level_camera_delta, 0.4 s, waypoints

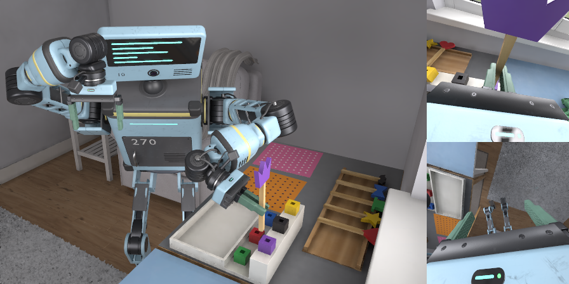R -311 401 959, 0 100 0, -100 0 -1, 110. L 133 567 809, 82 33 -47, -50 0 -87, 11. Base. Camera 774, 1 42 91, 100 -1 0

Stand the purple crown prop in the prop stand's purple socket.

R500500500 L511508493501500501489 B500500500
